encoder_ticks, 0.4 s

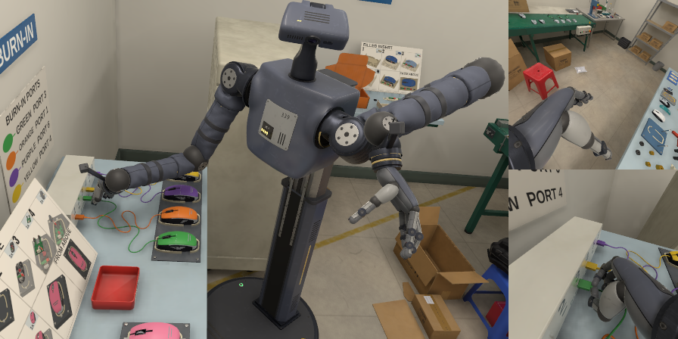R joints 14 13 -6 86 -31 -104 133, 489 -424 27, 36 -29 -89, -62 -78 0, 0, tips 15 40 106, 19 54 107, 7 44 63, -10 41 57, -21 40 51. L joints 36 145 -26 142 83 -65 167, 335 489 466, 74 11 -66, 35 -90 24, 96, tips 15 12 123, 21 -106 124, 4 -106 125, -13 -107 122, -28 -104 102. Torso joints 770. Base. Camera 1020 749 991, -63 -56 -53, -72 68 14
2207,2199,1985,3025,1692,861,3558,0,15,40,106,19,54,107,7,44,63,-10,41,57,-21,40,51,2452,3700,1752,3660,2996,1310,3950,96,15,12,123,21,-106,124,4,-106,125,-13,-107,122,-28,-104,102,770,0,0,2048

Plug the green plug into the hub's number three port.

2226,2206,1974,3008,1699,864,3564,0,21,63,88,24,31,90,7,44,63,-10,43,56,-21,41,51,2442,3696,1759,3657,2995,1308,3955,96,15,12,123,21,-106,124,4,-106,125,-13,-107,122,-28,-104,102,770,0,0,2048
